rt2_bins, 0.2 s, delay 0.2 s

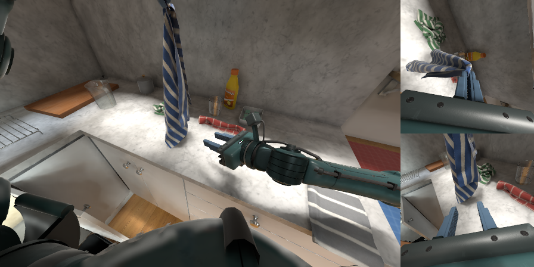R 414 41 1062, 56 76 -34, 81 -59 0, 40. L 527 195 1385, 70 -16 -70, 43 -69 58, 4. Base. Head 12 42. Camera 111 17 1358, 73 15 -67, 21 -98 0

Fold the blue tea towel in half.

0 128 128 128 128 128 128 162 128 128 128 128 128 128 245 128 128 128 128 128
